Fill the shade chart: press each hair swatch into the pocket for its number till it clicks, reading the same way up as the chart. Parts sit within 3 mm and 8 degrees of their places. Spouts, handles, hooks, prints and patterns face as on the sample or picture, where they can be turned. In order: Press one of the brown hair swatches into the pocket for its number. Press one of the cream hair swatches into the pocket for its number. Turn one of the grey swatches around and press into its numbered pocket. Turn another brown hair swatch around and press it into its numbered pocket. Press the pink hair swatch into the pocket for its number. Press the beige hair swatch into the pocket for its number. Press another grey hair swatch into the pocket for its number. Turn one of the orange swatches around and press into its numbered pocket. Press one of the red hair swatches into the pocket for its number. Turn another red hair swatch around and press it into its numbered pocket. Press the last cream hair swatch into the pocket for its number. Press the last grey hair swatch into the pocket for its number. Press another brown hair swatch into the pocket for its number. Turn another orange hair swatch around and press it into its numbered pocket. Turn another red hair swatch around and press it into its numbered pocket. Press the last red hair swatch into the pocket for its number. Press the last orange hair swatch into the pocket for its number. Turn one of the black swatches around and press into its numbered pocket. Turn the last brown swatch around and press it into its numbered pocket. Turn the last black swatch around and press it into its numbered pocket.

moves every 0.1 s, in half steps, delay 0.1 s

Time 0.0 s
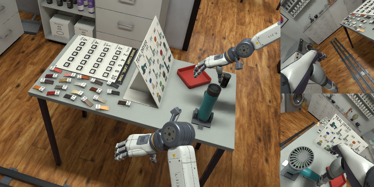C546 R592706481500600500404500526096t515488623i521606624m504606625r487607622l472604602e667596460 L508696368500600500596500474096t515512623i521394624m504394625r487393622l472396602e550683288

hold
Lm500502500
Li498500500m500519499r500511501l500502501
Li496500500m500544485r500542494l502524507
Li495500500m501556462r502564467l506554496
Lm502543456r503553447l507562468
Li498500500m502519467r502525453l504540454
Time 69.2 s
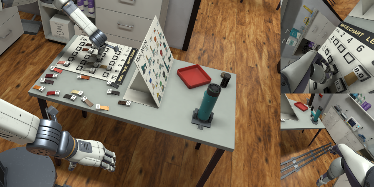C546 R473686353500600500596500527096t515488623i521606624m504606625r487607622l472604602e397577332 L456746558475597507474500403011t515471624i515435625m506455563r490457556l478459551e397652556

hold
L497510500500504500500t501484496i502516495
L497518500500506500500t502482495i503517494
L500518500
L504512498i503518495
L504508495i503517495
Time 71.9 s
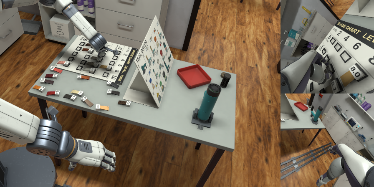C546 R473686353500600500596500527096t515488623i521606624m504606625r487607622l472604602e398576332 L456750558475597508472500404013t513472624i515433625m506455563r490457556l478459551e398655555

L490462484498496496500i500497500m500501506r500502506l500502505
L479458466498490493500t501503500m500500507r500501505l500501504
L462462443498482490500m500500506r500501503
L453468426498478487500t501500500m500500505r500500502l500500502e492482509
L447478415496476486500r500500502
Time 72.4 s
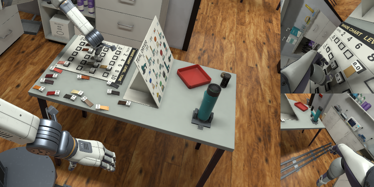C546 R473686353500600500596500527096t515488623i521606624m504606625r487607622l472604602e398576332 L451741550480598505480500402021t514478624i515428625m506456571r490459561l478460556e394650559

L445484411497476485500m500500502r500500502
L445492411497476485500r500500502l501500502
L445498411497476485500m500500501r500500502
L450506417499476486500r500500502
L458512430499480489500l500500501e520522480
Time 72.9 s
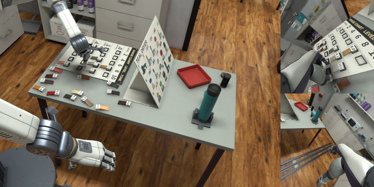C546 R473686353500600500596500527096t515488623i521606624m504606625r487607622l472604602e397576332 L438738527494600500500500400021t515478624i515428625m506457574r490459564l479460558e395653558

L468518449499484492500r500501501
L479520463500490494500r500501501l500501501
L486520480500494497500
L495514490
L498508499
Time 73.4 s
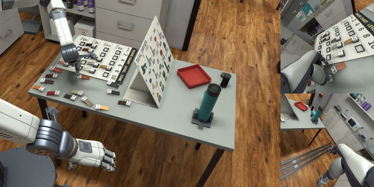C546 R473686353500600500596500527096t515488623i521606624m504606625r487607622l472604602e397576332 L432742517500600500510500401021t515478624i515428625m506457574r490460566l478461560e398657555

hold
hold
L502520507
L505538512
L504546511
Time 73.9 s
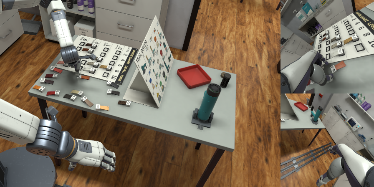C546 R473686353500600500596500527096t515488623i521606624m504606625r487607622l472604602e397576332 L432744517500600500510500401021t515478624i515428625m506457574r490460566l478461560e398659554

L503538505t500496500i500506500
L502526501
Lt500496500
Lt500497500i500506500
L500500500t500497500i500506500
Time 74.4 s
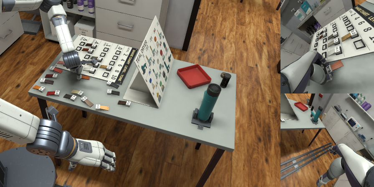C546 R473686353500600500596500527096t515488623i521606624m504606625r487607622l472604602e397576332 L432752519500600500511500401014t515474624i515433626m506457574r490460566l478461560e398663553

Lt500501500i500502499
Lt500495499i501505498m500500499r500500499l501500499
Lt501490498i502509497m500500497r500500497l501500497
L500496500t501486497i502511497
L500484500m500500497r500500497
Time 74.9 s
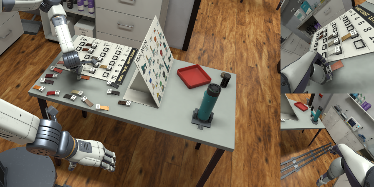C546 R473686353500600500596500527096t515488623i521606624m504606625r487607622l472604602e397576332 L432752519500600500510500401013t515474624i515436625m507456573r490460565l479461559e398663553

L502470501500504500500t501487497i501512497m500500497r500500497l501500497e500480506
L501462508500520500500m500500497e494464516
L501462517500540500500m500500497r500500497
L501468527500558500500m500500497r500500497l500500498
L501476533500572500500
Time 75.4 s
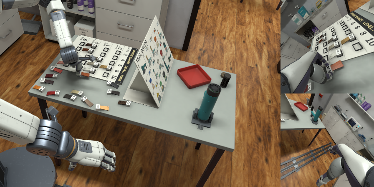C546 R473686353500600500596500527096t515488623i521606624m504606625r487607622l472604602e398576332 L433745520500600500497500400012t515473624i515436625m507456568r490460561l480461555e396657556

L501482535500578500500m500500497r500499497l500499498e430472551
L504484535500580500500e419474552
L503486534500578500500e403484552
L503488534501578498500m500499498r499499499l500499499e393490548
L501492535501578498500e391490541
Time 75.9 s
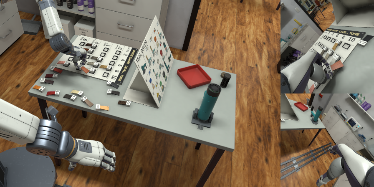C546 R473686353500600500596500527096t515488623i521606624m504606625r487607622l472604602e397576332 L434740529499600500437499422012t515473624i515436625m507456565r491459557l479460552e379649569

L503492537498580499500e390488533
L503492537498580499500r500498499l500499499e402488522
L503494537500578500500e418484516
L504498535500576500500e445482509
L504498532497574500500e469474505
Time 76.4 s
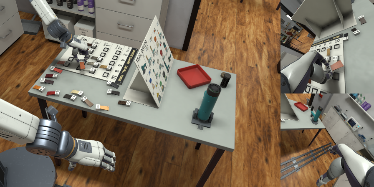C546 R473686353500600500596500527096t515488623i521606624m504606625r487607622l472604602e397576332 L434739538499600501401499486012t515473624i515436625m507455563r490457556l478458551e352645576

L505496525498558499500e492468503
L504496520500538497500
L502498510500526500500
L501500508500522500500
L501500508500522500500e525472495
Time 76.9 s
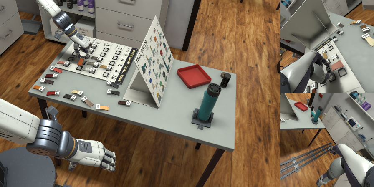C546 R473686353500600500596500527096t515488623i521606624m504606625r487607622l472604602e398576332 L435738543500600500403500525012t515473624i515436625m507455563r490457556l478458551e353638576

L501500511500522500500
L502500513502522501500e513490498
L501500514502526501500
L500500513500530500500
L500500513498532499500
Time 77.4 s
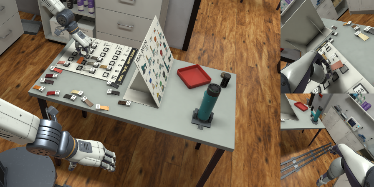C546 R473686353500600500596500527096t515488623i521606624m504606625r487607622l472604602e398576332 L435738546499600501409499542012t515473624i515436625m507455563r490457556l478458551e355636576

L501500511498532499500
L502500513500532500500
L502500520500546500500
L502502528500564500500
L504504532500576500500
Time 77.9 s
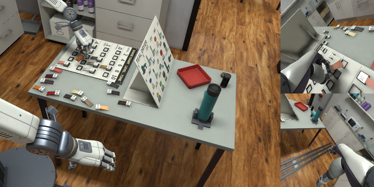C546 R473686353500600500596500527096t515488623i521606624m504606625r487607622l472604602e398576332 L435738550500600500426500567012t515473624i515436625m507455563r490457556l478458551e353644576

L505506534500578500500
L505508534500580500500
L503510534500580500500
L502514531500574500500e580522474
L502518528502564501500
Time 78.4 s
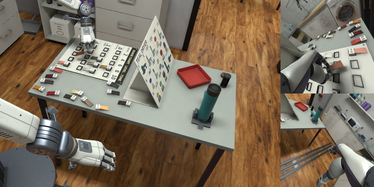C546 R473686353500600500596500527096t515488623i521606624m504606625r487607622l472604602e398576332 L436740558500600500483500599012t515473624i515436625m507455563r490457556l478458551e367651573

L503520524502552501500
L501522517502540501500
L501522511500526500500
L500518506500512500500
L499512502
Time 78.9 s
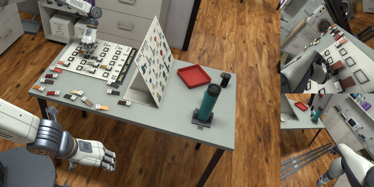C546 R473686353500600500596500527096t515488623i521606624m504606625r487607622l472604602e397576332 L437744563500600500524500597012t515473624i515436625m507455563r490457556l478458551e380657566

hold
L500500500
hold
hold
L499508502t502485496i502514496
L497516500t502483495i502515495
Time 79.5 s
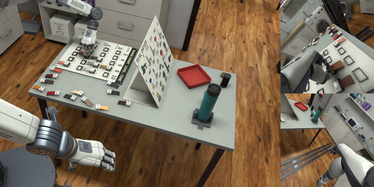C546 R473686353500600500596500527096t515488623i521606624m504606625r487607622l472604602e397576332 L437746564500600500526500597012t515473624i515436625m507455563r490457556l478458551e381658566

L500518500t502482495i503517495
L504512498
L504506498
L501504496
L500504494
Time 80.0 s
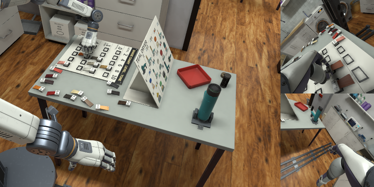C546 R473686353500600500596500527096t515488623i521606624m504606625r487607622l472604602e397576332 L437749564500600500526500597011t515472624i516436626m507455563r490457556l478458551e382660565

L498504496
L499504502
L499506502
L499506502
L499504502
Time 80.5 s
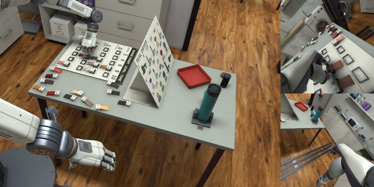C546 R473686353500600500596500527096t515488623i521606624m504606625r487607622l472604602e397576332 L437750563500600500526500597012t516472624i516436626m507455563r490457556l478458551e382660565

hold
hold
L499512502t503476492i504524491
L499520502t503474491i504526490
L497524500
L497526500502502501500
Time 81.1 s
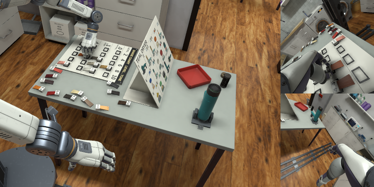C546 R473686353500600500596500527096t515488623i521606624m504606625r487607622l472604602e398576332 L437750563500600500526500597011t516472624i517436626m507455563r490457556l478458551e383661564

L497526500t503475491i504526489
hold
L499524502
hold
hold
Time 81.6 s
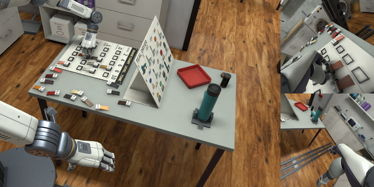C546 R472686352500600500596500527096t515488623i521606624m504606625r487607622l472604602e398576332 L437751563501600500526500597011t515473624i515437625m507455563r490457556l478458551e383661564

L500512503t501486497i502513496
L500502503t499500500i499500500e502492501
L500500503t500502500i500498500
L500498503t500504500i500497500
L500486500t500505500i500497500
L498472496t500503500
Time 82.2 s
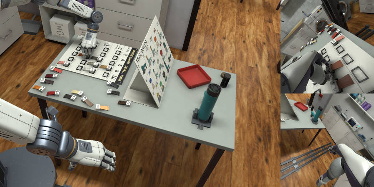C546 R473686353500600500596500527096t515488623i521606624m504606625r487607622l472604602e397576332 L437750563500600500526500596016t515475624i515433625m507455563r490457556l478458551e383659565

L484460481500498500500i500498500m500500501
L467458461500494500500i500497500m500501505r500502503l500501501
L447460436500492500500m500500506r500502506l500502505e425452539
L432468416500490500500m500500506r500501505l500501504
L425478407498488499500m499500506r500501503l501501506
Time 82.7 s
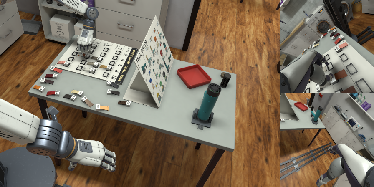C546 R473686353500600500596500527096t515488623i521606624m504606625r487607622l472604602e397576332 L431742556500600501523499597020t515477624i515430625m507456567r490459559l478460552e372652571

L424486404497488500500m499501505r500500502
L424492404499490502500m500500502r500500502l501501504
L426498405499490502500m500500502r500500502l500500502e447488510
L431504412498490499500r500500502
L440508422498492499500r500500502l500500501
